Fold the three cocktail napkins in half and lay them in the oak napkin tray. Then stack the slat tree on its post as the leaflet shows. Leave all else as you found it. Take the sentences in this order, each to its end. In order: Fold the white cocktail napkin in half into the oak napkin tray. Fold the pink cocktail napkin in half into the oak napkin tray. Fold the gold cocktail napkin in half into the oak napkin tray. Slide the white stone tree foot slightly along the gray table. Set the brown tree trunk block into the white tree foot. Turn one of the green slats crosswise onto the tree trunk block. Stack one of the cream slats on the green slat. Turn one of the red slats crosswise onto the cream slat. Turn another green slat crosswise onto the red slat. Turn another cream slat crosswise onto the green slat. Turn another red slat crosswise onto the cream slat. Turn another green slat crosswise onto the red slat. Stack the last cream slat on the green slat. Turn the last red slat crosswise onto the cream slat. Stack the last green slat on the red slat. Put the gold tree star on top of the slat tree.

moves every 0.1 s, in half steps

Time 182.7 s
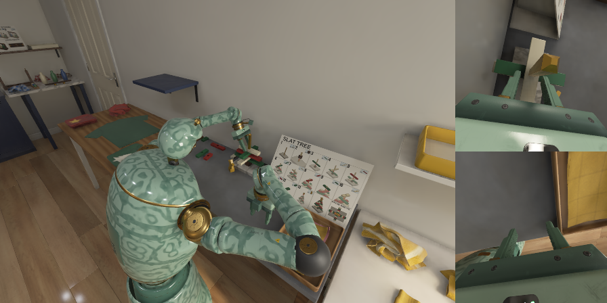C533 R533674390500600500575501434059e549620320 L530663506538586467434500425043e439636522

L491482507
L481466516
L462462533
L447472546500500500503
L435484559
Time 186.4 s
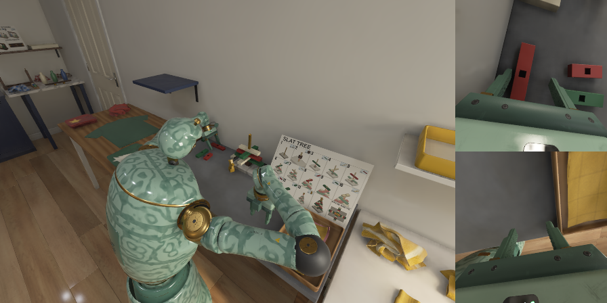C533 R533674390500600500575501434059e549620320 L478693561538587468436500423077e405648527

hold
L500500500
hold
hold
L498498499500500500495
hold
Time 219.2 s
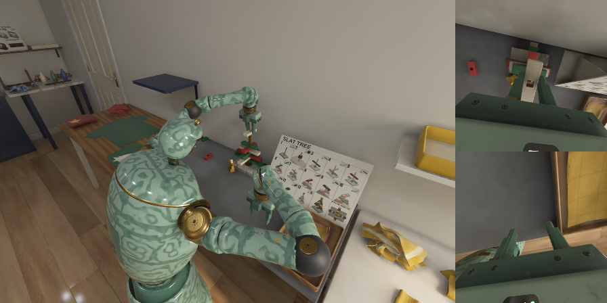C533 R533674390500600500575501434059e549620320 L533635506512598513574500433027e456599498

L498510499
L498510499
L498510499
L498510499
L498510499
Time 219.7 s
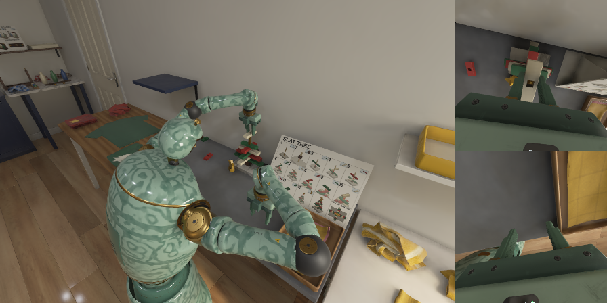C533 R533674390500600500575501434059e549620320 L533638506512598513574500433027e455600500

L498508499
L498504499
hold
L500500500
hold
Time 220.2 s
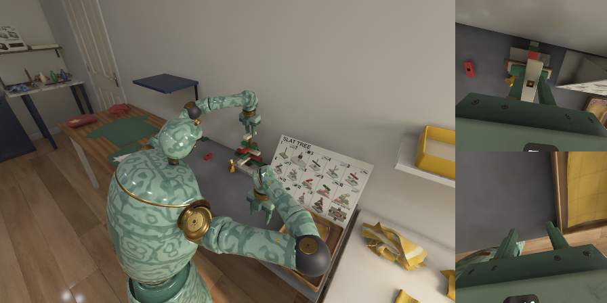C533 R533674390500600500575501434059e549620320 L533639506512598513574500433027e455600500

hold
L498504499
L499510497
L499518497
L499524497
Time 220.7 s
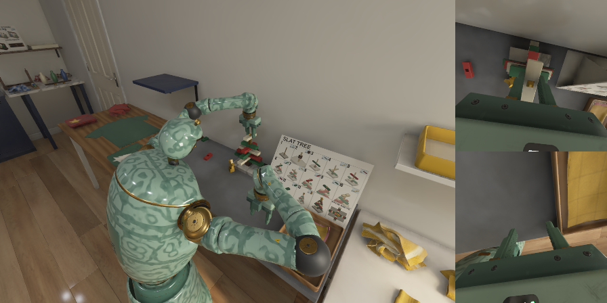C533 R533674390500600500575501434059e549620320 L533642505512598513574500433027e455601501

L498526499
L498526499
L498524499
L498522499
L499520497
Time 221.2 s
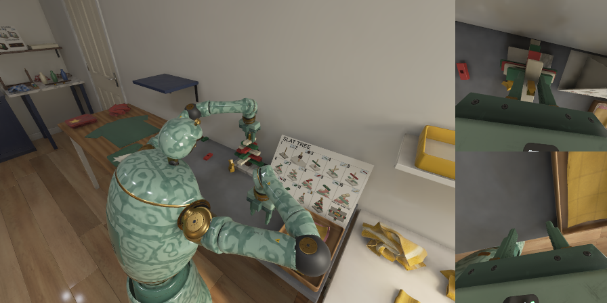C533 R533674390500600500575501434059e549620320 L533649506512598513575500433027e454604504

L499516497
L498510499
L498506499
hold
hold
hold
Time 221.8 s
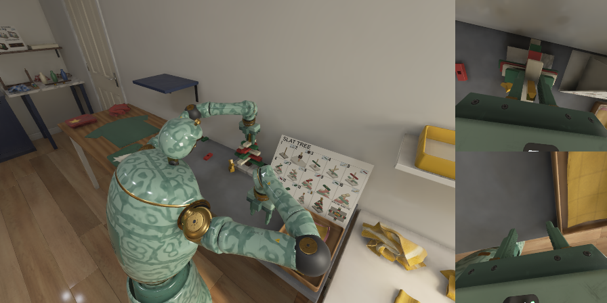C533 R533674390500600500575501434059e549620320 L533651506512598513574500433027e454606505

L498500499503500499514
hold
L498498499500500500500
hold
hold
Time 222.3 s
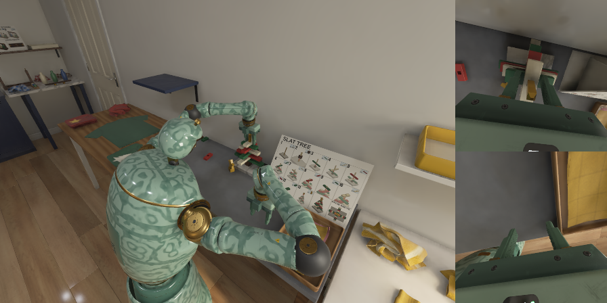C533 R533674390500600500575501434059e549620320 L533651506512598514575500433041e454606505

hold
L491484490
L480468480
L460456470506498496500
L442458468509498493500
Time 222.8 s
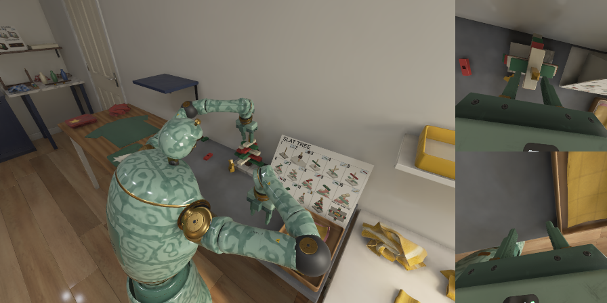C533 R533674390500600500575501434059e549620320 L527645501514598516575500434041e450601505

L425474485512496490500
L412494506512494490500
L411514522511492489500
L414524530509492493500
L418532536508492495500
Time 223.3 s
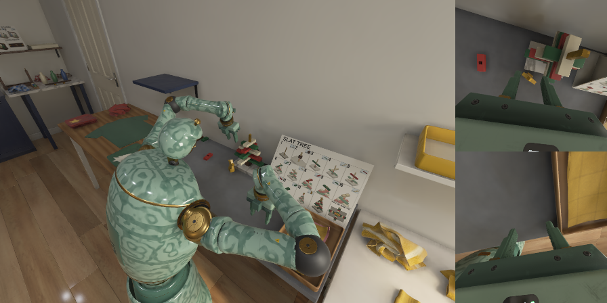C533 R533674390500600500575501434059e549620320 L505646504522594528579500438041e428598514

L421538539508492495497
L424542544508494496500
L426542545508494496500
L426542543508492496500
L426544543508492495500
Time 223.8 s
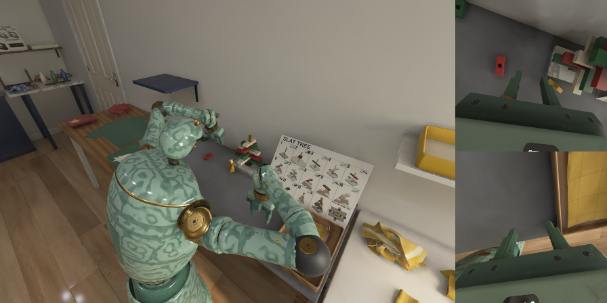C533 R533674390500600501575501434059e549620319 L486658516525590536582500443038e407607522

L430546544508492495500
L432548545508490496500
L435554542508492496500
L443560539505494498500
L454568532503496499500
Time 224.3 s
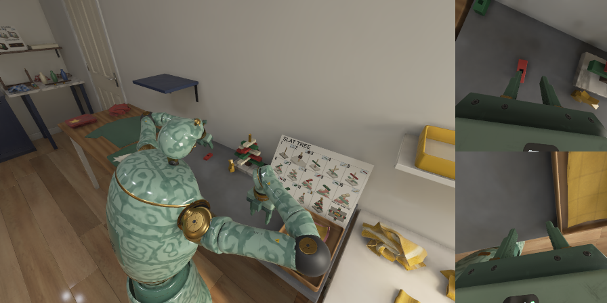C533 R533674390500600501575501434059e549620319 L469672527526587542586500449038e387622524

L468568524
L480556514
L490538509
L495520502
hold
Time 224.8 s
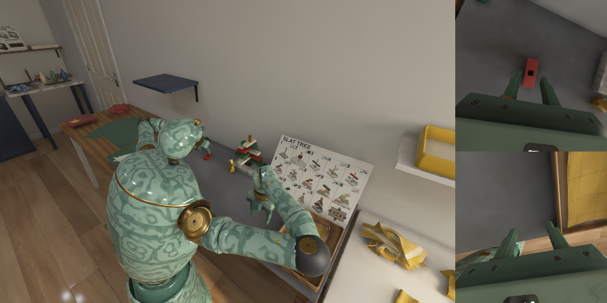C533 R533674390500600500575501434059e549620320 L466684530525587543586500449038e381630523

hold
L500498500
hold
L503504503
L504512506
L507522511
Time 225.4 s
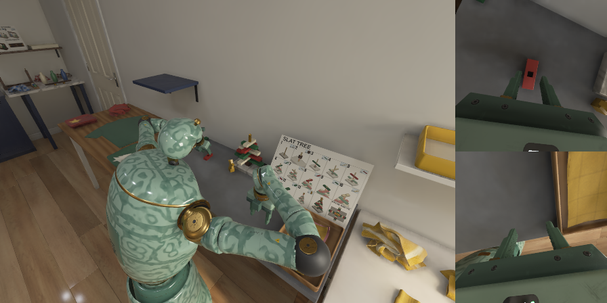C533 R533674390500600500575501434059e549620320 L466685531525587543586500449038e382630523

L507528511
L504528508
L501524503
L500520500
L500516500
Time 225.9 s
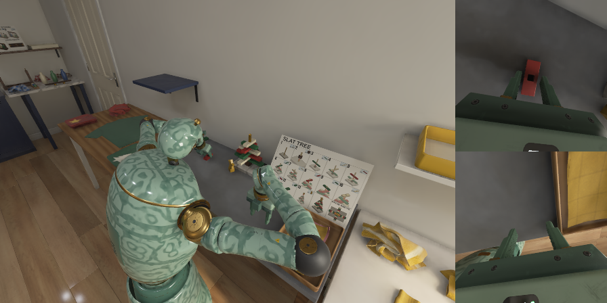C533 R533674390500600500575500434059e549620320 L467692533525587543586500449038e384632524

L500512500
L500508500e502496501
Le502492501
hold
hold
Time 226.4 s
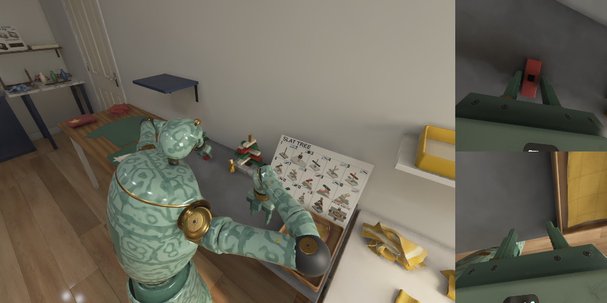C533 R533674390500600500575501434059e549620320 L468694533526587543586500449038e384631524

hold
L498498499502498501495
hold
L499500497500500500495
hold
